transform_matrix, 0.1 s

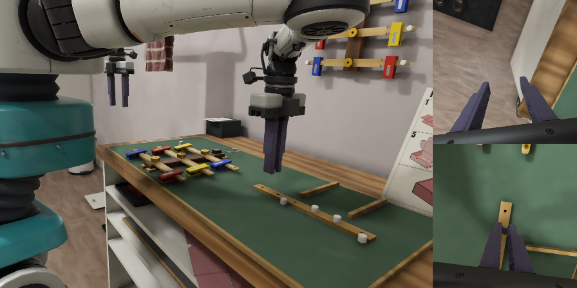R 409 -360 77, 1 0 -100, 97 -25 0, 12. L 522 411 140, 0 0 -100, 24 -97 0, 54. Base. Camera -180 -663 279, 76 61 -23, 63 -78 4
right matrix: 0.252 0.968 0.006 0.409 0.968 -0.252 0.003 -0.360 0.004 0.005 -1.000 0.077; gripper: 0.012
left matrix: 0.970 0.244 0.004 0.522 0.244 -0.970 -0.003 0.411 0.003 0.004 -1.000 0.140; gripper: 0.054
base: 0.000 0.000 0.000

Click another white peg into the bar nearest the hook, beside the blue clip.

right matrix: 0.250 0.968 0.003 0.430 0.968 -0.250 0.001 -0.308 0.002 0.003 -1.000 0.089; gripper: 0.000
left matrix: 0.970 0.244 0.003 0.523 0.244 -0.970 -0.004 0.412 0.002 0.005 -1.000 0.140
